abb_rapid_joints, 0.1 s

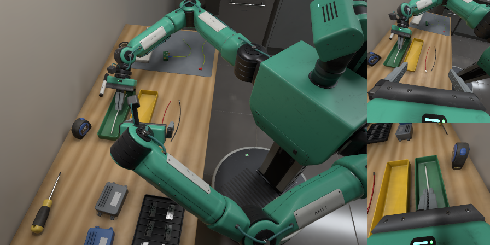R joints 89 96 -95 107 -59 47 -50, 526 -497 35, 54 50 -68, 71 -70 5, 3. L joints 81 -9 -48 66 -73 97 -52, 521 -215 227, -52 -58 -63, -75 67 0, 110. Torso joints 504. Camera 704 202 830, -35 -49 -80, -81 58 0
T_ROB_R: MoveAbsJ [89.2,96.4,-94.6,107.4,-59.3,46.6,-50.4], vmax, fine, tool0;
T_ROB_R: g_MoveTo 2.5;
T_ROB_L: MoveAbsJ [80.5,-8.6,-47.6,66.2,-73.5,97.5,-52.3], vmax, fine, tool0;
T_ROB_L: g_MoveTo 110.0;
Set_torso [504.0];

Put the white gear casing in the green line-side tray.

T_ROB_R: MoveAbsJ [89.0,96.1,-94.8,106.7,-59.0,46.5,-50.9], vmax, fine, tool0;
T_ROB_R: g_MoveTo 0.0;
